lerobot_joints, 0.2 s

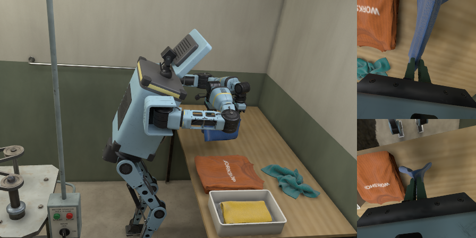R joints 110 13 -79 111 93 -100 96, 364 4 1051, 0 0 -100, -4 100 0, 4. L joints 106 5 -73 70 81 -104 63, 541 1 1052, 1 0 -100, 0 100 0, 10. Torso joints 461. Base. Camera -212 -1690 1981, 20 86 -47, 98 -17 11
{"right_j1.pos": 109.5, "right_j2.pos": 13.4, "right_j3.pos": -79.2, "right_j4.pos": 110.8, "right_j5.pos": 93.5, "right_j6.pos": -100.2, "right_j7.pos": 95.7, "right_grip.pos": 4, "left_j1.pos": 106.4, "left_j2.pos": 5.3, "left_j3.pos": -73.3, "left_j4.pos": 70.0, "left_j5.pos": 80.9, "left_j6.pos": -103.8, "left_j7.pos": 63.1, "left_grip.pos": 9, "t1.pos": 460.9, "forward.pos": 0.0, "left.pos": 0.0, "turn_left.pos": 0.0}

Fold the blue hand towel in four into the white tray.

{"right_j1.pos": 109.4, "right_j2.pos": 13.4, "right_j3.pos": -79.2, "right_j4.pos": 111.0, "right_j5.pos": 93.6, "right_j6.pos": -100.2, "right_j7.pos": 95.8, "right_grip.pos": 2, "left_j1.pos": 106.4, "left_j2.pos": 5.3, "left_j3.pos": -73.4, "left_j4.pos": 70.1, "left_j5.pos": 80.8, "left_j6.pos": -103.8, "left_j7.pos": 63.2, "left_grip.pos": 5, "t1.pos": 460.9, "forward.pos": 1.1, "left.pos": -28.1, "turn_left.pos": 0.1}
